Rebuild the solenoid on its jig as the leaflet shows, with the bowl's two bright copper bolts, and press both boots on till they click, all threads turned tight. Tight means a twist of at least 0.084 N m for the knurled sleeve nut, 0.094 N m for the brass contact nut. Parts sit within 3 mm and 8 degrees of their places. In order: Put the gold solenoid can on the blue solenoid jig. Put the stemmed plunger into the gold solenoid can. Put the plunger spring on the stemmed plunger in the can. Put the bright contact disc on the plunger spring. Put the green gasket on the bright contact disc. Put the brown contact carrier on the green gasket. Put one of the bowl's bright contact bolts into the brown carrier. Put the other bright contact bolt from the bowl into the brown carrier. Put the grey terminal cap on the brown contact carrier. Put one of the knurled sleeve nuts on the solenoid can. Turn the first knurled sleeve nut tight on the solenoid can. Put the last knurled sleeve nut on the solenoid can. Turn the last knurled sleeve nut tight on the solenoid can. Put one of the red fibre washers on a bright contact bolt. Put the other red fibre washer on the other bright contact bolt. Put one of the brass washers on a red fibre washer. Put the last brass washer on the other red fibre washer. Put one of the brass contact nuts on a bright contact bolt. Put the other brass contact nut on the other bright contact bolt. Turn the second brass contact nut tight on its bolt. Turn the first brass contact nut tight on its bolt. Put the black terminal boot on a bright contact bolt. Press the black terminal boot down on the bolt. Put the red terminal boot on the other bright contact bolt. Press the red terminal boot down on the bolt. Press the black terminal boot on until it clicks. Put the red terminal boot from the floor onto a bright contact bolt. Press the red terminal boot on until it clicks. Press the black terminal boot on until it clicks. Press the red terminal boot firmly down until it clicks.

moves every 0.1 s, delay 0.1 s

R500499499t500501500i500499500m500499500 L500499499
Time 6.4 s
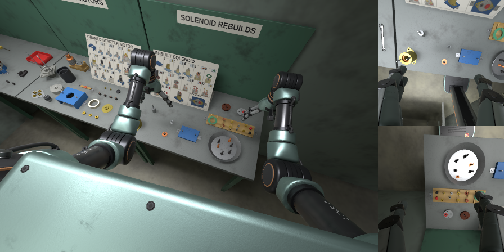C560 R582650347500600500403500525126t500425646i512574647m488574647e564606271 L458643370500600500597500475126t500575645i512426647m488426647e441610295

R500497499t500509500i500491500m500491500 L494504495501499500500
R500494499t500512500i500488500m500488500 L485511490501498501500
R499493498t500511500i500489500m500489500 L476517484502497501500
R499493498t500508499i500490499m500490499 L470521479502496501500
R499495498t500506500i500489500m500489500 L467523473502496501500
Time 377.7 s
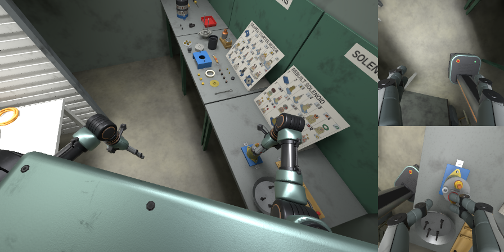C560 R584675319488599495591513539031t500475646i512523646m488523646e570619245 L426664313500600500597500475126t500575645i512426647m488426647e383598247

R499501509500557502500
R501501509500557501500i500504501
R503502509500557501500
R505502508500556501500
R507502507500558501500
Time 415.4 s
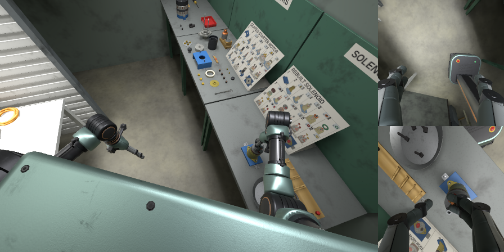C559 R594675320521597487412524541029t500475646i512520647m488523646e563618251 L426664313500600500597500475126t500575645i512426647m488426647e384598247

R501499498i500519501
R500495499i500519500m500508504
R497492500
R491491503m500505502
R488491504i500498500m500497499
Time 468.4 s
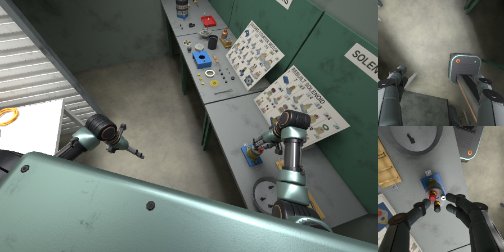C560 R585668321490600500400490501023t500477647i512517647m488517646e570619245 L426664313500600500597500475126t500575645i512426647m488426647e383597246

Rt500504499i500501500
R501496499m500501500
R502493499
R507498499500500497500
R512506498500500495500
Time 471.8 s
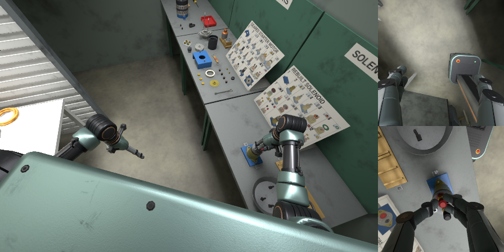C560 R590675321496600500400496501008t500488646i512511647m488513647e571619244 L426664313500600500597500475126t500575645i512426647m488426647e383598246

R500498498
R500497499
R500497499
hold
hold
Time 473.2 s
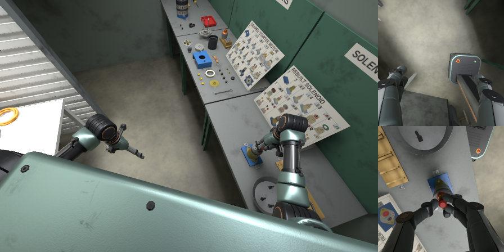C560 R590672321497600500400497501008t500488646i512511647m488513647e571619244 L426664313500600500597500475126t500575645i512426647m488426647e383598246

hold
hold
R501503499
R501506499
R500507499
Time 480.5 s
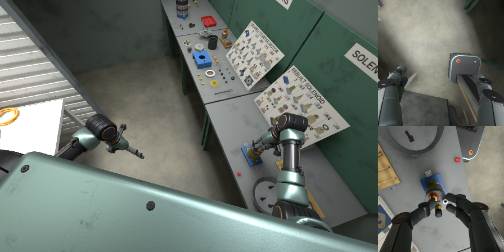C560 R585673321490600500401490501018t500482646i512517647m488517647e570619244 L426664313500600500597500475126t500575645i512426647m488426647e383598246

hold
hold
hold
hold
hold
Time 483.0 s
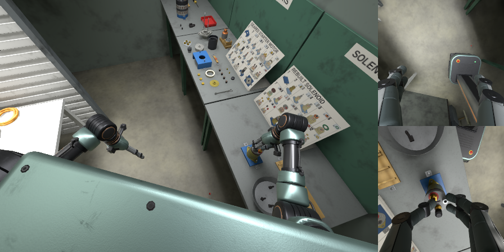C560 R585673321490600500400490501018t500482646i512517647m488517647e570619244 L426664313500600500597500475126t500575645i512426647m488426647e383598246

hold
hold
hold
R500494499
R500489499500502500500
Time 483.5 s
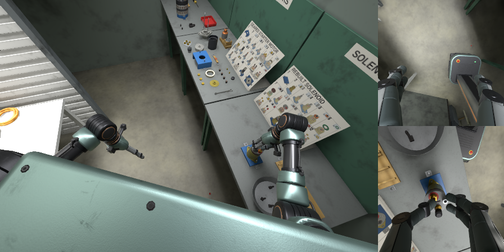C560 R585672321490600500401490501018t500482646i512517647m488517647e570619245 L426664313500600500597500475126t500575645i512426647m488426647e383598246

R500488503497509497500
R500491507492518495500
R499496511489529491500
R498500514487535488500
R498501515487537485500
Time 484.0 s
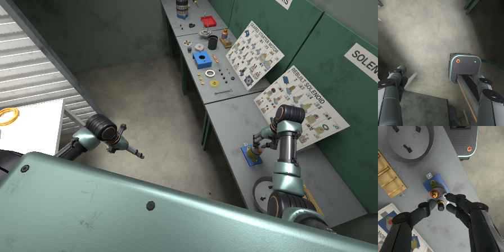C560 R585669325498599489406502534018t500482646i512517647m488517647e566615256 L426664313500600500597500475126t500575645i512426647m488426647e383598246

R499501515488538483500
R499502514491537481500
R499502512493533481500
R499501508495524486500
R500500505497515491500
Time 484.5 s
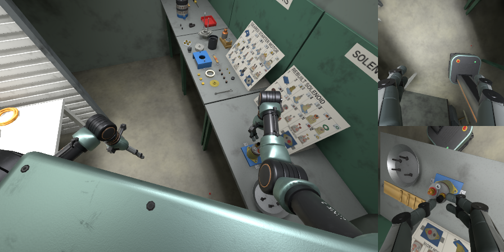C560 R585670331514594467448535578018t500482646i512517647m488517647e562605273 L426664312500600500597500475126t500575645i512426647m488426647e383597246

R501500501499507495500
hold
R500499498
hold
hold
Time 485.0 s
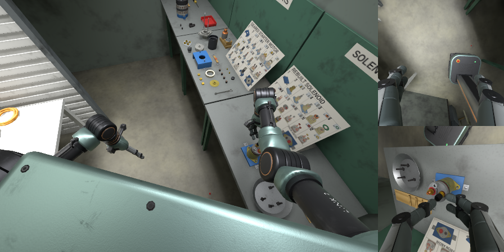C560 R585670333517591463462541583018t500482646i512517647m488517647e562600278 L426664312500600500597500475126t500575645i512426647m488426647e383597246

hold
R502500499
R502500500
hold
hold
hold
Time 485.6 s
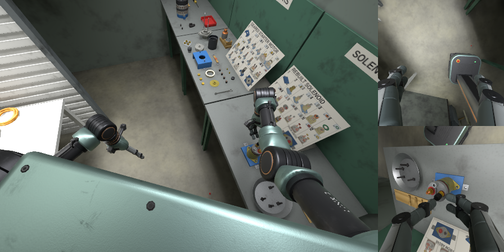C560 R585670333517591463462541583018t500482646i512517647m488517647e562600278 L426664312500600500597500475126t500575645i512426647m488426647e383597246

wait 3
R501503497
R500506496501500501500
R500506497
R501504498
R501503498
R501503499
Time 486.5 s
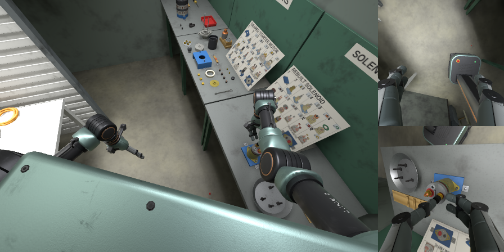C560 R585673333517592463462540583018t500482646i512517647m488517647e563600278 L426664312500600500597500475126t500575645i512426647m488426647e383597246

R500503499501500500500
R500504498
R501503497501500501500
R501503497
hold
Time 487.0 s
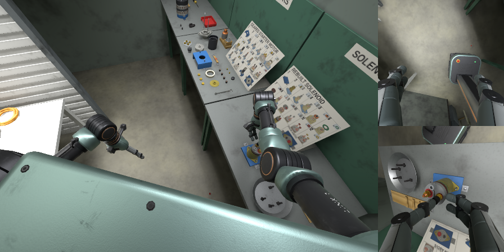C560 R585674333516592464462539584019t500481645i512517647m488517647e563601278 L426665313500600500597500475126t500575645i512426647m488426647e383598246

hold
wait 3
R500504498t500501500
R500506498
R500507497
R500509497501500501500t500502500
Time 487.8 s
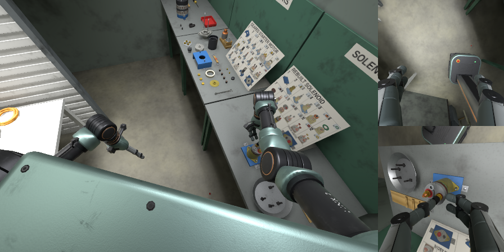C559 R585674333517592464462540584020t500481645i512517647m488517647e563600279 L426664313500600500597500475126t500575645i512426647m488426647e383598247

Rt500503500
hold
Rt500504500
hold
Rt500505500
hold
hold
Rt500505500
hold
Rt500506500
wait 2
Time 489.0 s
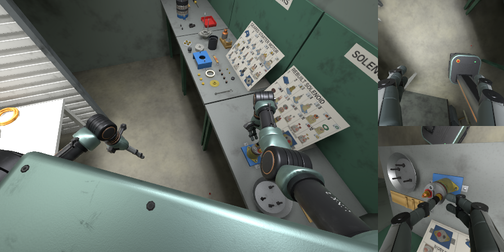C559 R586674334517592464462539584019t500481646i512517647m488517647e564600279 L427664313500600500597500475126t500575645i512426647m488426647e384598247

R500510496
R500512496t500506499
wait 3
R500509497t500506499
R500505498500500501500
R500502498t500506499
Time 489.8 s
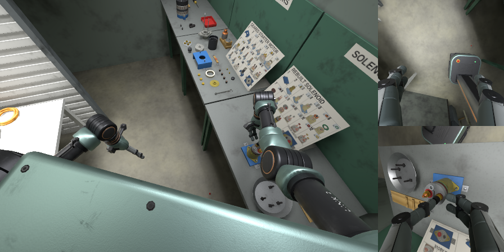C559 R586674333517592464462540584018t500482646i512517647m488517647e564599279 L427664313500600500597500475126t500575645i512426647m488426647e384598247

R500498499500500501500t500506499
R500495499
R500493499
R500492498t500499500
R500492498t500496501
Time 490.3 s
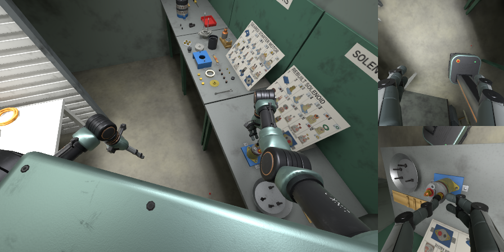C560 R585672333516592463462540583013t500487645i512517647m488517647e563601277 L426664312500600500597500475126t500575645i512426647m488426647e383597246

R500495498t500495501
hold
Rt500498500
hold
hold
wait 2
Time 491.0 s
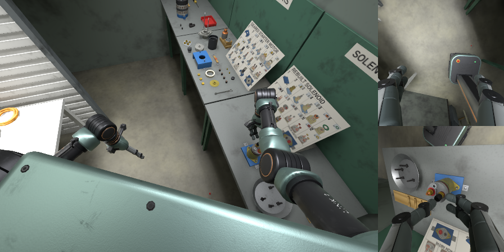C560 R585671333516592463462540583018t500482646i512517647m488517647e563601277 L426664312500600500597500475126t500575645i512426647m488426647e383597246

hold
R501499497502498502500t500499500i500501500m500501500
R502499496505495504500
R504498493508492507500
R504498491511489509500
R504498491513488509500
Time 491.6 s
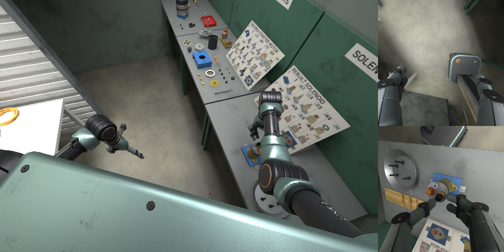C560 R586670331510596476449526582020t500481646i512518647m488518647e563609267 L426664312500600500597500475126t500575645i512426647m488426647e383597246

R505498491514488509500
R505499492513488508500
R504499493512489507500
R503499494509492505500
R502499496506495503500
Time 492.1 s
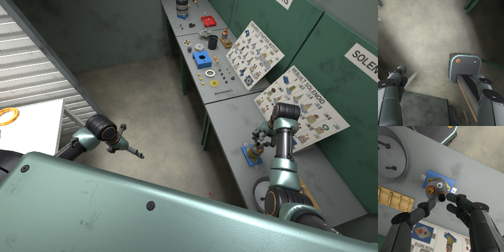C560 R587670328500600498432501573020t500481646i512518647m488518647e567616254 L426664313500600500597500475126t500575645i512426647m488426647e383597246

hold
hold
R500499499500500500500
hold
R500500499
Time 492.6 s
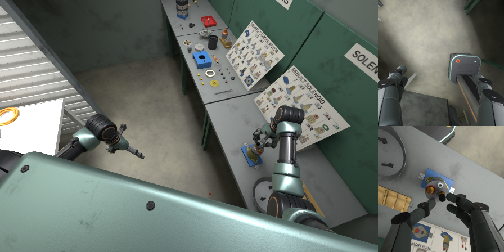C560 R587670328498600502430498571020t500481646i512518647m488518647e568618250 L426664313500600500597500475126t500575645i512426647m488426647e383598246

R501504499
R501508499
R501509499
R500508498
R500506499
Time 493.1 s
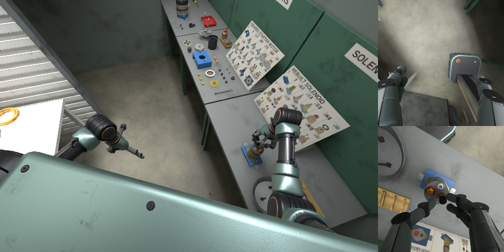C560 R588674328498600502430498571020t500481646i512518647m488518647e568618250 L426664313500600500597500475126t500575645i512426647m488426647e383598246

R500505499
hold
hold
hold
Rt500506500i500494500m500494500
hold
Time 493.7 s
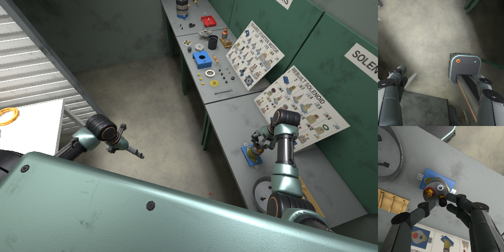C560 R587675328498600502430498571018t500482646i512517647m488517647e568618250 L426664313500600500597500475126t500575645i512426647m488426647e383598246

Rt500506500i500494500m500494500
Rt500506500i500494500m500494500
Rt500501500i500494500m500500499
Rt500502499i500498499m500498499
hold
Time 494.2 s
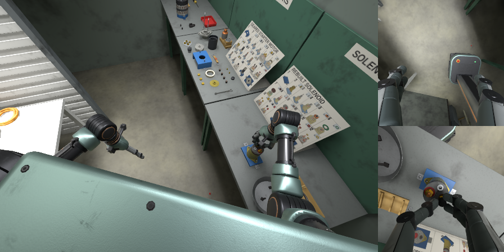C560 R587675328498600502430498571008t500487646i512511648m488513647e568618250 L426664313500600500597500475126t500575645i512426647m488426647e383598246

Ri500500499
Ri500499499
hold
hold
hold
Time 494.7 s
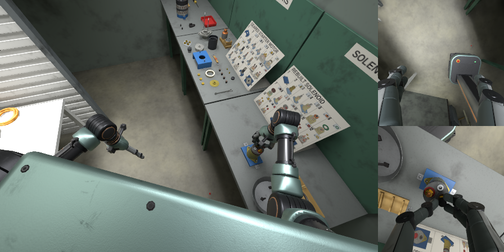C560 R587675328498600502430498571008t500487646i512512647m488512647e568618250 L426664313500600500597500475126t500575645i512426647m488426647e383598246

hold
hold
hold
R501498499
hold
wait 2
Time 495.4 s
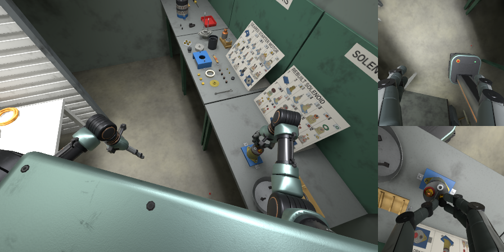C560 R588675328498600502430498571008t500487646i512512647m488513647e568618250 L426664313500600500597500475126t500575645i512426647m488426647e383598246

R500498498
hold
hold
R501499499
hold
hold
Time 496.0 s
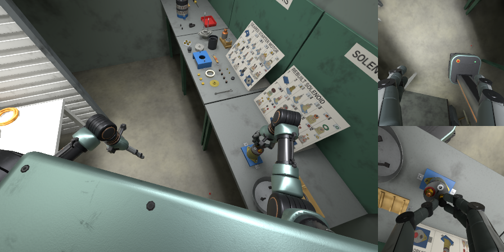C560 R588674328498600502430498571008t500487646i512512647m488513647e568618250 L426664313500600500597500475126t500575645i512426647m488426647e383598246

hold
R500495499
R500491499
R500488498
R500487499
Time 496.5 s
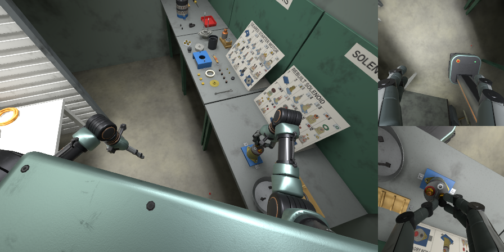C560 R587672328499600502430498571008t500487646i512512647m488512647e568618250 L426664313500600500597500475126t500575645i512426647m488426647e383598246

R500489499
R501492499
R501496499
hold
R500503499
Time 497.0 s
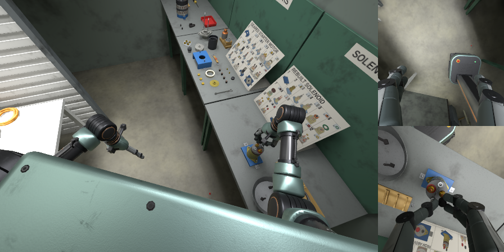C560 R588668328499600502430498571008t500487646i512512647m488512647e568617250 L426664313500600500597500475126t500575645i512426647m488426647e383598246

R500508499
R500509498
R500508499
R500507499
R501506499
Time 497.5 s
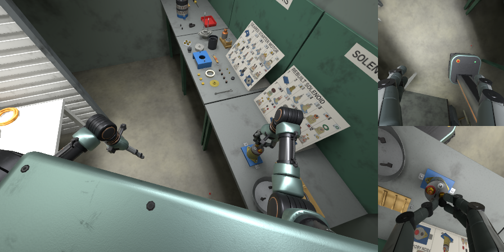C560 R587672328498600502430498571008t500487646i512512647m488512647e568618250 L426664313500600500597500475126t500575645i512426647m488426647e383598246

R501505499
R500504499
hold
hold
hold
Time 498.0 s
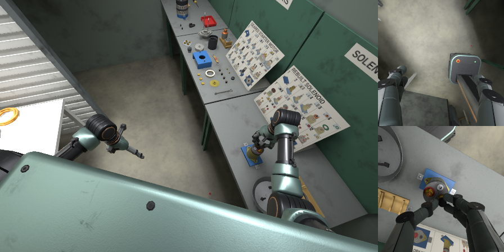C560 R587675328498600502430498571008t500487646i512512647m488512647e568618250 L426664313500600500597500475126t500575645i512426647m488426647e383598246

Rt500501500i500499500m500499500
Rt500501500i500499500m500499500
Rt500498500i500502500m500502500
Rt500497500i500503500m500503500
Rt500496500i500504500m500504500
Rt500496500i500504500m500504500
Rm500502500
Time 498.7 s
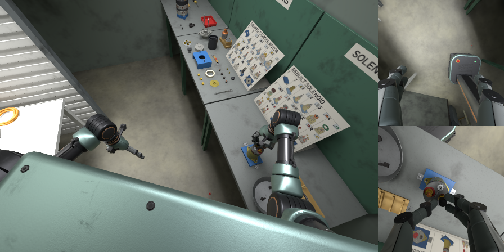C560 R587675328498600502430498571016t500483646i512516647m488516647e568618250 L426664313500600500597500475126t500575645i512426647m488426647e383598246

Ri500501500
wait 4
R501494499
R501489499
R500488500497502499500
R498489502494505497500
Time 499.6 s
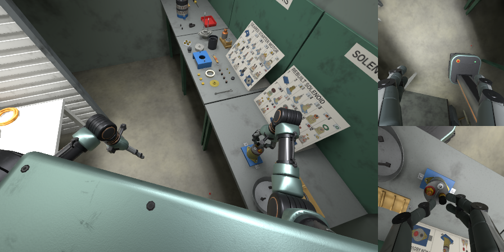C560 R588672328498600502430498571018t500482646i512517647m488517647e568618250 L426664313500600500597500475126t500575645i512426647m488426647e383598246

R497493505491508495500
R496498506488511493500
R496500507486512491500
R496501507486512490500
R497501506488512491500
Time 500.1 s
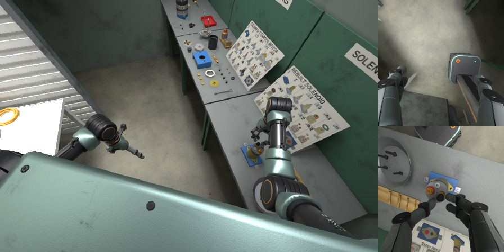C560 R586670331508598482443519580018t500482646i512517647m488517647e564612263 L426664313500600500597500475126t500575645i512426647m488426647e383598246

R497501505489511491500
R498500503492507493500
R499499501496504496500
R500499499498502498500
hold
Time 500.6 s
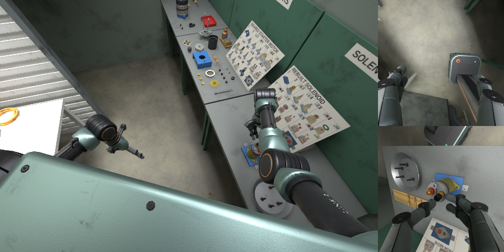C560 R585670333517591463461540583018t500482646i512517647m488517647e562601277 L426664312500600500597500475126t500575645i512426647m488426647e383597246

R501499499
hold
hold
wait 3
R500503498501500500500
R500506498
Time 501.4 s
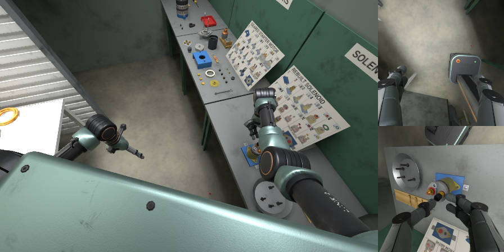C560 R585670333518591463462541583018t500482646i512517647m488517647e562600278 L426664312500600500597500475126t500575645i512426647m488426647e383597246

R500507498501500501500
R501506499
R501505498
R500505498501500500500
R500507497t500501499
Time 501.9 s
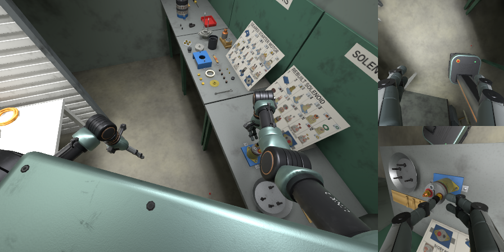C560 R585674333517592464462540583019t500481646i512517647m488517647e563600278 L426664312500600500597500475126t500575645i512426647m488426647e383597246

R500508497501500501500
R501508497
Rt500503500
R500507497t500504500
hold
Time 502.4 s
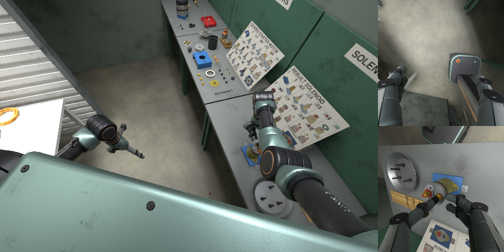C559 R585674334517592464462540584021t500479645i512517647m488517647e563600279 L427665313500600500597500475126t500575645i512426647m488426647e384598247

Rt500505500
hold
R500509496t500506500
R500512496502500502500
R500513495t500506500
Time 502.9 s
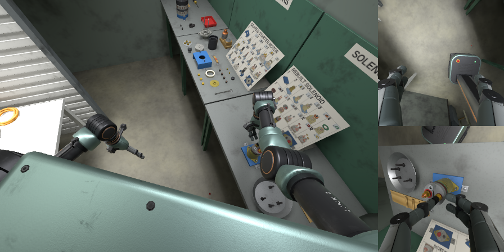C559 R585675334517592464462540584020t500480646i512517647m488517647e564600279 L427665313500600500597500475126t500575645i512426647m488426647e384598247

R500515495
Rt500507499
R500515495t500508499
hold
Rt500509499
hold
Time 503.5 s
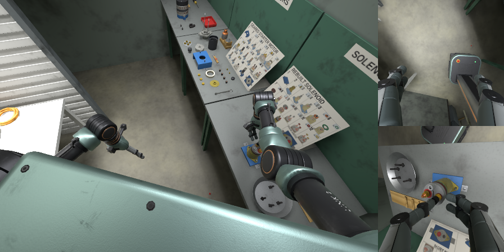C559 R586675334517592465462539584020t500480646i512517647m488517647e564599280 L427665313500600500597500475126t500575645i512426647m488426647e384598247

R500511496
R500507497500499501500t500510499
R500502498499500501500
R500498499500500501500
R500496499
R499493499t500506498
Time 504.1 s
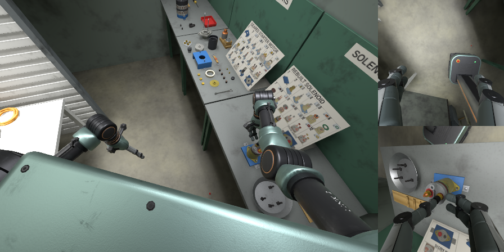C560 R585673333517591463462541583016t500484646i512517647m488517647e563600278 L426664313500600500597500475126t500575645i512426647m488426647e383598246

R499492499t500504498
R500493498500500500500t500499499
R501495498t500494501
Rt500494501
Rt500495501
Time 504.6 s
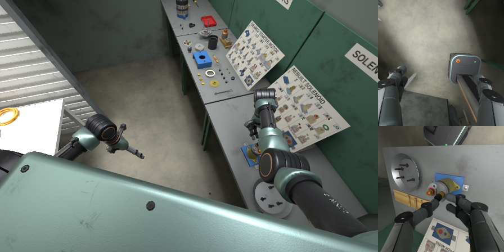C560 R585671333517591463462540583013t500487645i512517647m488517647e562601277 L426664312500600500597500475126t500575645i512426647m488426647e383597246

hold
hold
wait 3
R500503499
R500506499
R500506499
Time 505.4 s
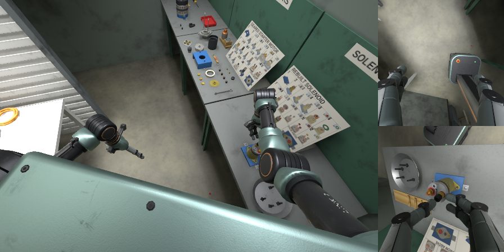C560 R585672333517591463462541583018t500482646i512517647m488517647e562600278 L426664312500600500597500475126t500575645i512426647m488426647e383597246

R500505499
R501505498
R501505498
R501505498501500501500
R501506497t500501500
